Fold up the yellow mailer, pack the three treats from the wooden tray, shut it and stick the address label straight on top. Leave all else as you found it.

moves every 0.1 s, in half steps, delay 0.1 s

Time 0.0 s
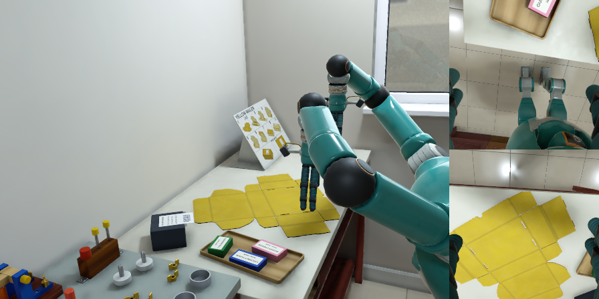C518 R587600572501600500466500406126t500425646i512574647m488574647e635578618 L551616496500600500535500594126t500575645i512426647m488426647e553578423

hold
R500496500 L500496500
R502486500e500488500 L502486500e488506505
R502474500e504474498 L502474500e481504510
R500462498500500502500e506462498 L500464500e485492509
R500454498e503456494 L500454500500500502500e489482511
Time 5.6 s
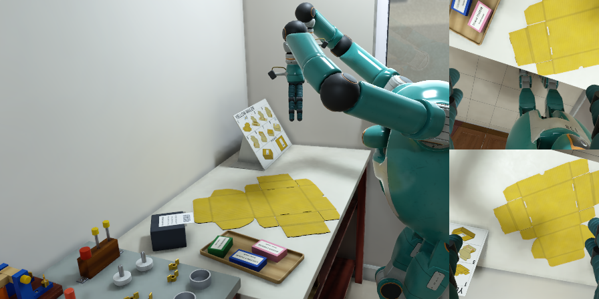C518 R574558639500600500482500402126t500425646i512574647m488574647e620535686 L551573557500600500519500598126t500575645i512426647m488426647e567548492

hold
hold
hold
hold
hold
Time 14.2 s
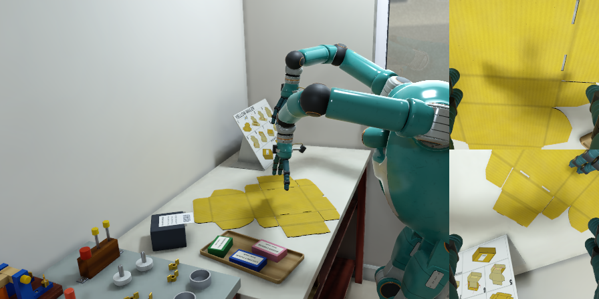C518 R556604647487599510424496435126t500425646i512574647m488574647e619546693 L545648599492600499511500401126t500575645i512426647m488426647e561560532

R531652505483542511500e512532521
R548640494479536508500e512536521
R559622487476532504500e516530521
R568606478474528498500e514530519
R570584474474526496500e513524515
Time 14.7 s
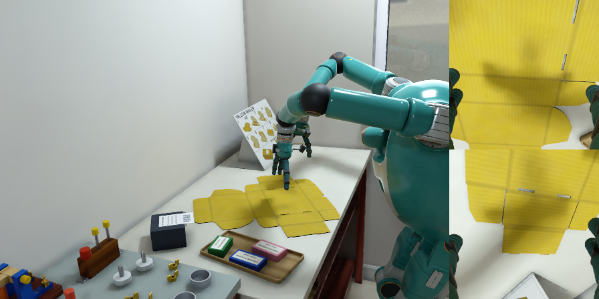C518 R565643648481598502407482469126t500425646i512574647m488574647e621555699 L545647599491600499511500401126t500575645i512426647m488426647e561560532

R566568472475522494500e511520513
R556546475479516494500e511514509
R543530482486510495500e506510503
R523516490492506497500
hold
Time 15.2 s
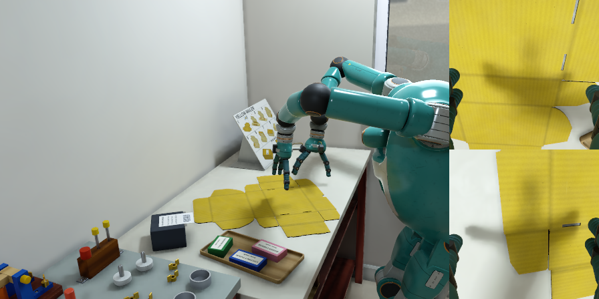C518 R581659642484598486402482490126t500425646i512574647m488574647e624560702 L545647600491600499511500401126t500575645i512426647m488426647e561560532

hold
hold
hold
R500500498t500501500i500499500m500499500 L500504500
R502500480498500500500t500509500i500491500m500491500 L500526502500500496500
R506498457496500500500t500512500i500488500m500488500 L498554504498500494500
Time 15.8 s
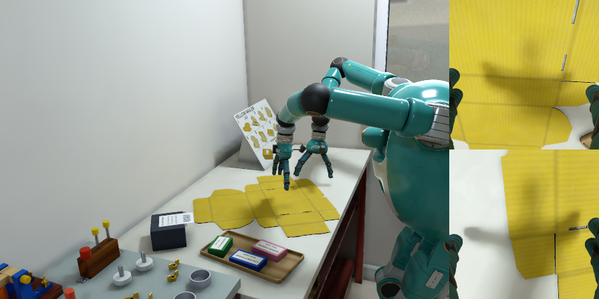C518 R582660641484598484402483491126t500425646i512574647m488573647e624560702 L545647600491600499511500401126t500575645i512426647m488426647e561560532

R507498441492500499500t500511500i500489500m500489500 L498576504497500492500e496552526
R508498433492502499500t500508499i500490499m500490499 L499584506497500492500e498556528
R509498439492502501500t500507500i500489500m500489500 L498576504498500494500
R508498453494500500500t500506500i500489500m500489500 L500560500
R504496474t500506500i500488500m500488500 L498538500
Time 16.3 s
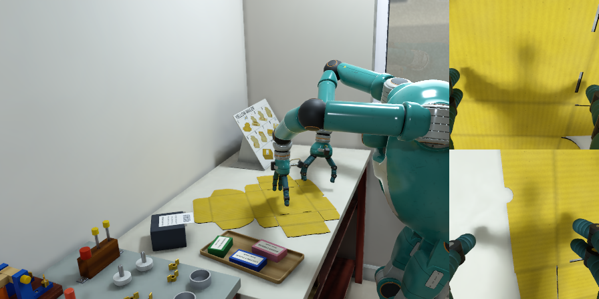C518 R584660626485597479402483493099t500441646i512556647m488556647e615563697 L545666601498600496511497401126t500575645i512426647m488426647e560573537

Rt500507499i500489496m500489496 L500528500
Rt500508500i500489492m500489492 L500524500
Rt500508500i500487485m500487485 L500526500
Rt500509497i500489487m500489487
Rt500509493i500496493m500496493 L502524500494500499500
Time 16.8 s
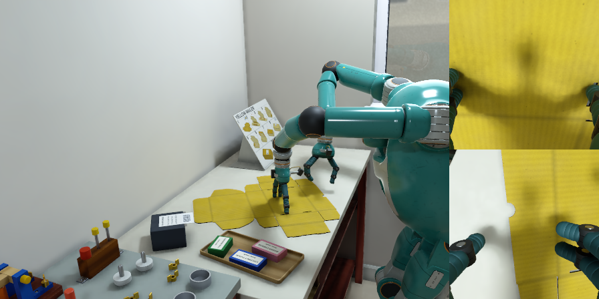C518 R585659623484596478402483493069t500451646i512537639m488537639e614563696 L545672601498600499511499401126t500576645i512426646m488426647e560578537

Rt500509490i500498497m500498497
R496500502t500511487
Rt500511495i500497498m500497498 L502522498t500498501
Rt500498501i500499500m500499500
R494498502t500499499 Lt500497501i500501501
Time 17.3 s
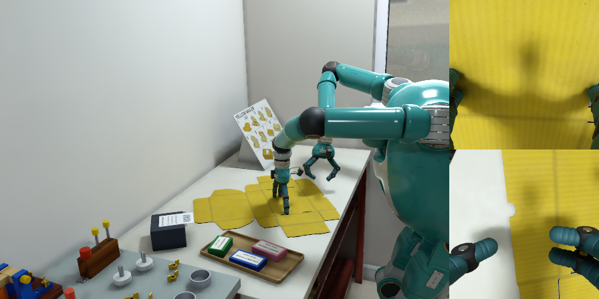C518 R585660623485596478402483493046t500467633i512531631m488531631e613563696 L545672601498600500511500401126t500577645i512426646m488426647e560578537

R494498504t500500495
Rt500504498i500497499m500497499 Lm500499500
R496498502t500508498i500493498m500493498 Lt500497502
Rt500499500i500500499m500500499
Rt500499498i500503501m500503501 Lt500496502
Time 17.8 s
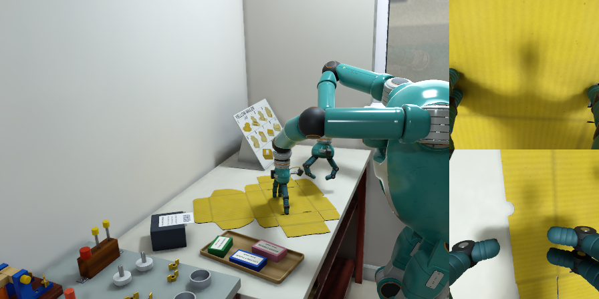C518 R584659623485596478402483493041t500469631i512528630m488528630e614563696 L545672601498600500511500401126t500576645i512425646m488426647e560578537

L502526500
L502534500i500502501
L504538500494504500500
L506538498492506499500
R496502502 L508536497492506499500t500494502m500499499
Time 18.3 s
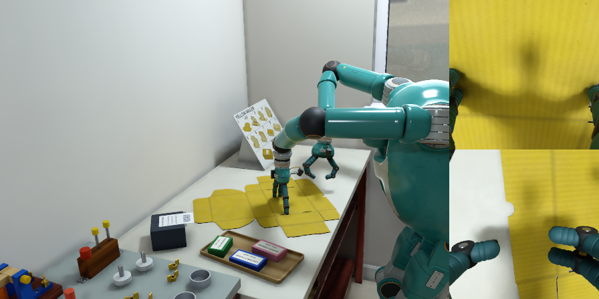C518 R584659623484596478402483493045t500469629i512530631m488530631e614563696 L545672601498600500510500401126t500577645i512426647m488426647e560578537

L508536497492506499500
hold
Lt500493503
Li500503502
R496512504 Lt500493503
R497540506 Lt500492503i500504502
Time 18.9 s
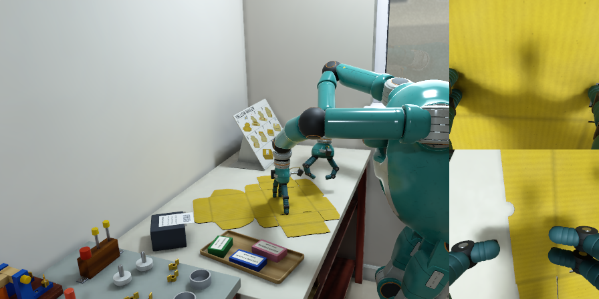C518 R584659623485596478402483493045t500469629i512530631m488530631e614563696 L545672601498600500510500401126t500577645i512425646m488425646e560578537

R497556508e484534495
R497552506 Li500505502m500501501
R494542502 Lt500492504
R490538501 Lt500491504
R490530501 Li500506502
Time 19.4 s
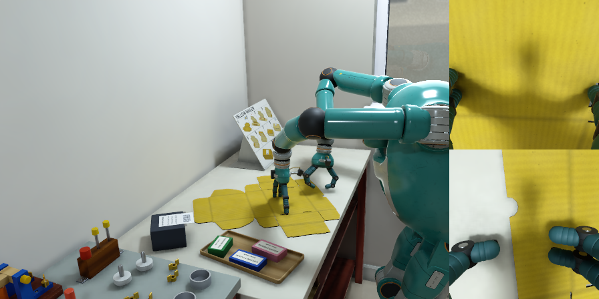C518 R584671624485596478402483493045t500469629i512530631m488530631e610571695 L545672601498600500510500400126t500577645i512424646m488425646e560578537

R492516501
Lt500490503
hold
Rt500499502 Lt500490504i500507503m500502501
R490504503t500499503
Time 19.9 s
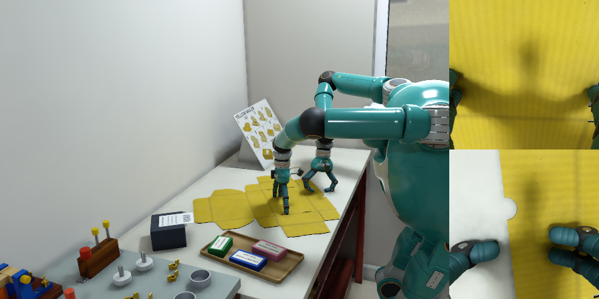C518 R583674624485596478402483493045t500469628i512530631m488530631e609573695 L545672601498600499510500400126t500577645i512424646m488425646e560578537

R484500501 Lt500489504i500508503
R480498500 Lt500489504
R476500500t500500502 Li500508504
R476502500 Li500509504
R476502500 Lt500488504m500503501
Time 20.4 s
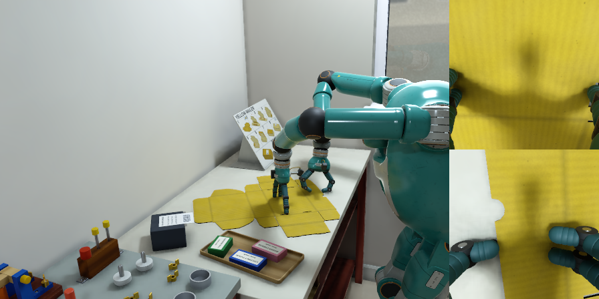C518 R580673624485596478402483493046t500467630i512530631m488530631e608573694 L545672601498600499510500400126t500576645i512424646m488425646e560578537

R476502500t500502501
Rt500505500 Li500510504
R484504501t500507500
Rt500509499 Lt500487505
Rt500510499 Li500511504m500503501
R482504501t500511498
R474502500t500512498
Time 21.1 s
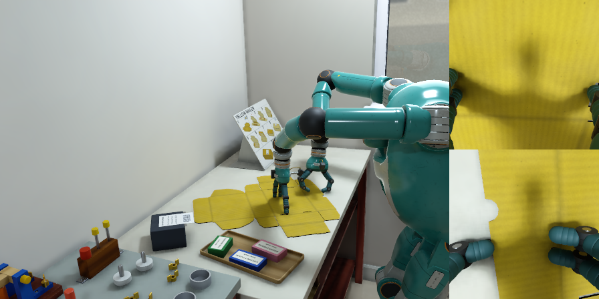C518 R579673623486597478402484493051t500463631i512530631m488530631e607572693 L545672601498600499510500400126t500576645i512424646m488426646e560578537

R470498500t500513498 Lt500487504i500512504
R470486500t500514497 Lt500486504m500503501
R470476499t500517496e500476496 L506538500
R466464499t500519495 Li500513504
R460460497498500504500t500521493
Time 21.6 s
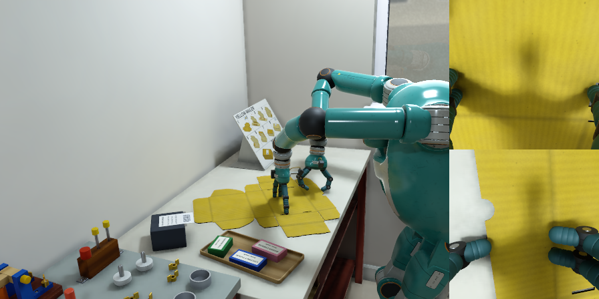C518 R578670624486597478401485493054t500459633i512530631m488530631e607570692 L545672601498600500510500400126t500576645i512425646m488426646e560578537

R452462496t500523491 Lt500485505
R452462496t500525490 L508540497
R462458497t500527489 Li500513505
R484464503t500528490
R517484513502500504500 Lt500484505i500514505
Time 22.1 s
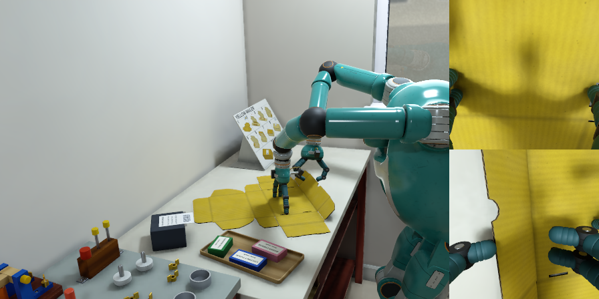C518 R573659623485596478402484493041t500473627i512530631m488530631e608563692 L545672601498600500510500400126t500576645i512425646m488426646e560578537

R552504518504500502500t500496502 L506540498t500484506m500503502
R554514524504500502500t500486506e526504520
R540518521t500485506e519506514 L506538498t500483506i500515506
R515512511502500500500t500491503
hold
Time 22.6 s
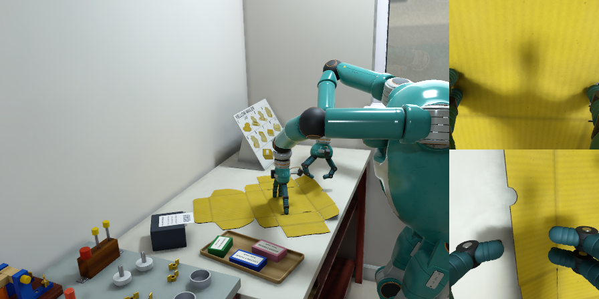C518 R584661627484597481402483492043t500471629i512530631m488530631e614562696 L545672601498600499510500400126t500576645i512425646m488426647e560578537

hold
L506536498i500516505
Lt500483506m500503501
R498502502
R498504502 Lt500482505
R498506502 Lm500503500
hold
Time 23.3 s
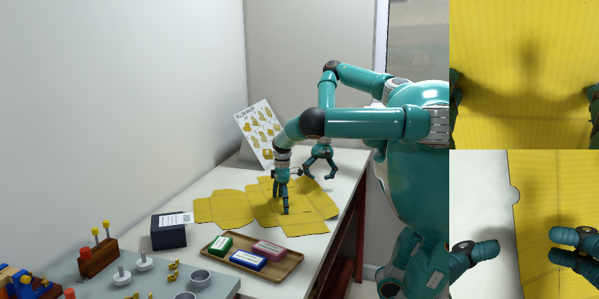C518 R584661627484597481402483492045t500469630i512530631m488530631e614562697 L545672601498600499510500400126t500576646i512425646m488426647e560578537

Li500517504
R496502502
R496506502 Li500518505
R496528496 L508536497
R495554490 Lm500503502
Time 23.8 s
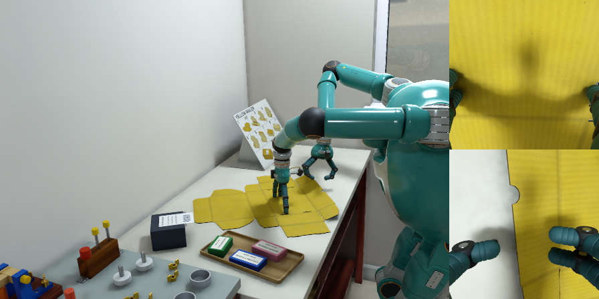C518 R584662627484597481402483492045t500469630i512530631m488530631e614563697 L545672601498600499509499400126t500575645i512425645m488426646e560578537

R491562493 Li500519506
R488554497 L508538497
R480534498
R472514498
R468502501e487490487 Li500520507
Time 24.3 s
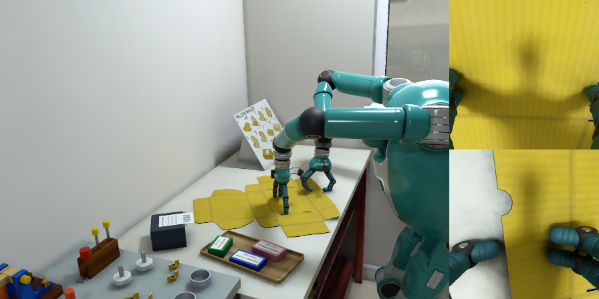C518 R581674625484597481402483492045t500469629i512530631m488530630e608572694 L545672601497600499509499400126t500575645i512425646m488426647e560578537

R470494502
R470474502499502506500 Lt500482506
R470456504499502512500
R464452505499502514500 Li500521506
R456458504497502514500t500501499
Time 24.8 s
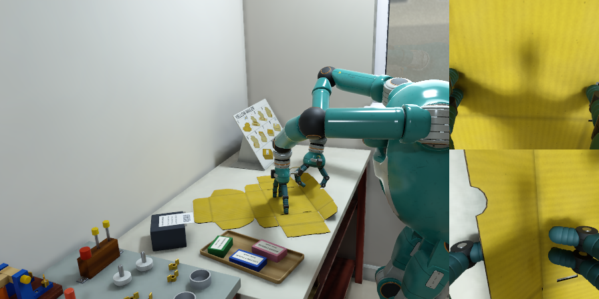C518 R574667625479596481403477493047t500467630i512530631m488531631e608568693 L545672601498600499509500400126t500575646i512425646m488426647e560578537

R446468502497502516500 Lm500502501
R440476505497504516500t500504498
R436490505497504516500t500505498e494502495
R436504505499504518500t500506498e487512493 Li500521506
R442516505499502518500t500506499 Lt500483505
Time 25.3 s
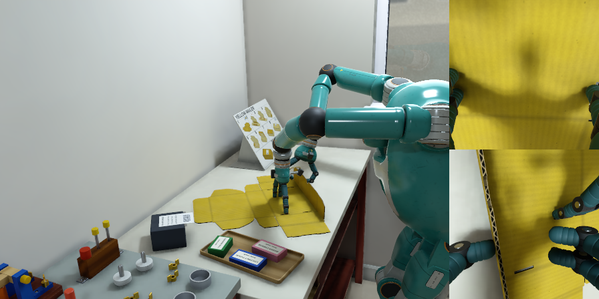C518 R561661625465591480407463497048t500465630i512530631m488531631e609566694 L545672601498600499509500400126t500575646i512425646m488426647e560578537

R450526504497502516500t500507499
R466522505499502512500 Li500522506
Rt500505499
hold
Rt500504501 Lm500501500
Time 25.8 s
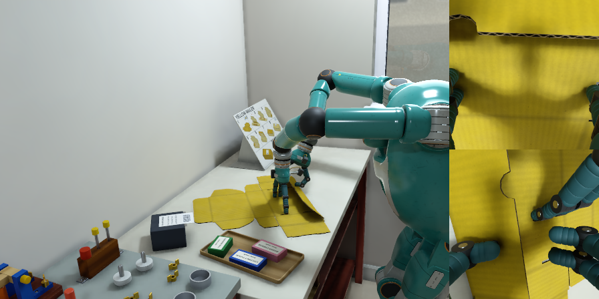C518 R553664625456587480411454498044t500469628i512530631m488531631e607572693 L545672601498600500509500400126t500575645i512425646m488427647e560578537

R488504505500500500500
R483488517509498487500t500503502 Lt500483505i500522506
R479468534518498474500
R474452546523494468500t500501502e488436471
R474448552525492464500t500500501e488456475
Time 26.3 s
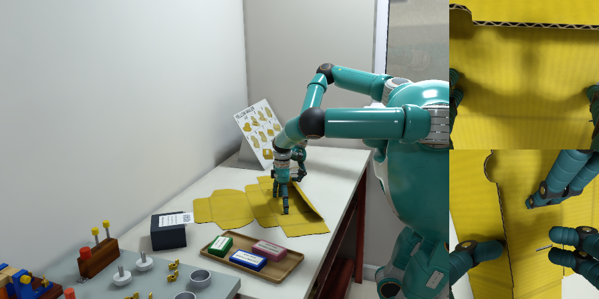C518 R551659630466593487407465494042t500472629i512530631m488531631e606564690 L545672601498600500509500400126t500576645i512425646m488427647e560578537

R469458557519482466500t500499501e491480485 Li500523506m500500501
R459476560512468477500t500498500e494500495
R448490554507456487500t500497500e492514497
R445500541504450496500e488522495
R446504529502446500500e483524491
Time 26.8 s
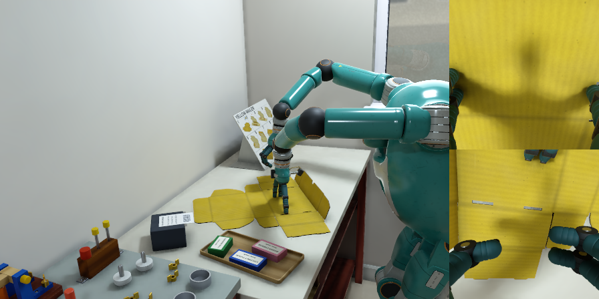C518 R541650644488599495407487465044t500470630i512530631m488531631e604560687 L545672601498600500509500400126t500575645i512426646m488426647e560578537

R448504522502446502500 Lm500500499
R451504518500446500500
R455504518500446500500 Li500523506
R461508517500444502500
R467512517498446502500
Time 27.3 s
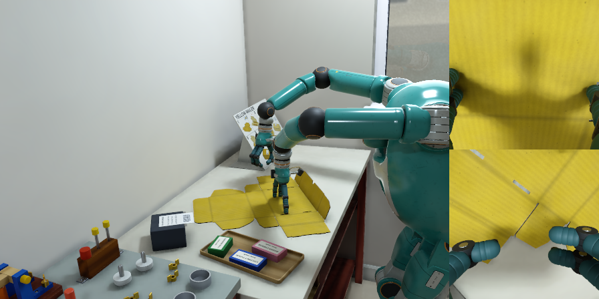C518 R529650649491599490435486425045t500469630i512530631m488531631e599567684 L545672601498600500509500400126t500576645i512426646m488426646e560578537

R471520514498446500500
R475528514498446500500 Lt500484505i500524506
R479536514498446500500e480534480
R481542516498446500500e480536476
R481550516498448500500e480546472
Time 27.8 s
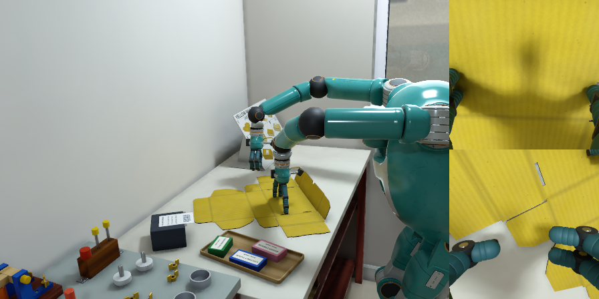C518 R523656652497599484479484404045t500469630i512530631m488531631e594577680 L545672601498600500509500400126t500576645i512426646m488426646e560578537

R483560513498450500500e479554468
R487564511498462500500e485550467 Lt500484506
R492554505500482500500
R496544498500494502500
R500542494 L508538495
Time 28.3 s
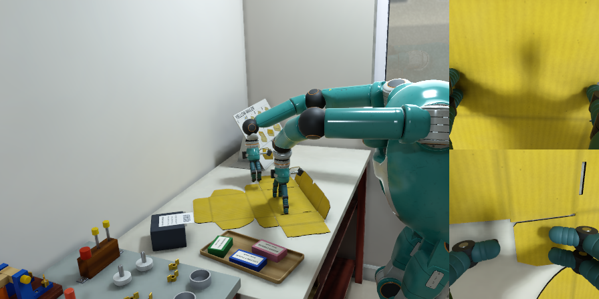C518 R520670654502598483510483402045t500469630i512530631m488531631e590589672 L545672601498600500509500400126t500576646i512426646m488426646e560578537

R498530496
R496514498 Lt500484505m500499501
Li500524507
hold
Rt500498501
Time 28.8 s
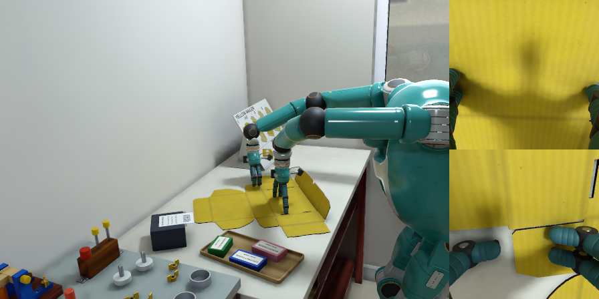C518 R520673654501599483511483402044t500470629i512530631m488531631e589592671 L545672601498600500509500400126t500575646i512426646m488425647e560578537

R496508496 Lt500485505
R491506491t500498502
R489504485498498498500 Lm500501499
R491504483 Lt500486504
R495504482t500499502 Li500524506
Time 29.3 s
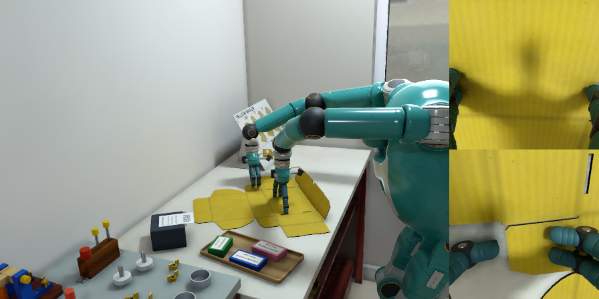C518 R519673652502599483511483402046t500468629i512530631m488531631e588592669 L545672601498600500509500400126t500575646i512426647m488426647e560578537

R497504482
R499506482
R501506482
R501508482t500502501
Rt500505500
